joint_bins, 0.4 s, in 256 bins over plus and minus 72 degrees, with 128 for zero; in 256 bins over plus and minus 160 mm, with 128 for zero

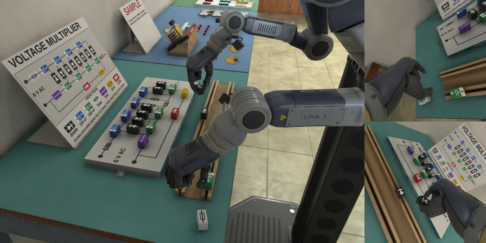R joints -32 -15 15 116 14 -67 -16, 357 -92 92, -1 -1 -100, 84 55 -1, 6, tips 15 31 124, 16 61 125, 6 44 66, -10 41 58, -21 40 53. L joints -17 -36 37 119 21 -52 -1, 303 337 79, 0 0 -100, -97 -25 0, 29, tips 15 -17 124, 15 -77 125, 6 -44 74, -10 -40 66, -22 -39 60. Torso joints 668. Base. Camera 199 811 583, 19 -80 -57, -97 -23 0

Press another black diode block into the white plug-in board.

145 184 147 78 148 86 40 0 128 128 128 128 128 128 128 129 126 127 129 127 128 128 127 129 113 137 121 149 143 116 78 128 128 128 128 128 128 128 128 128 128 128 128 128 128 128 128 128 128 128
